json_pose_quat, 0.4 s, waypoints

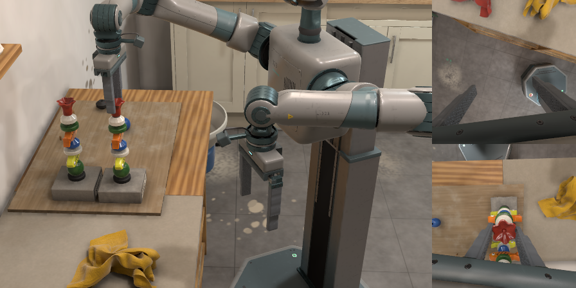R 632 -77 1177, 0 0 -100, 57 82 0, 49. L 444 478 1148, 0 0 -100, 0 -100 0, 128. Base. Camera 968 1494 2018, -32 -79 -52, -92 38 0
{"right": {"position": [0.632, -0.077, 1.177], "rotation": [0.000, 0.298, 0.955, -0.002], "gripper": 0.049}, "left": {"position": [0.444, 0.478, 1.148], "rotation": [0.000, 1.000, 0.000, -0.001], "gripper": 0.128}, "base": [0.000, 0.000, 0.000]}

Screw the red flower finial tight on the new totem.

{"right": {"position": [0.631, -0.074, 1.177], "rotation": [-0.001, 0.733, 0.681, 0.001], "gripper": 0.039}, "base": [0.000, 0.000, 0.001]}
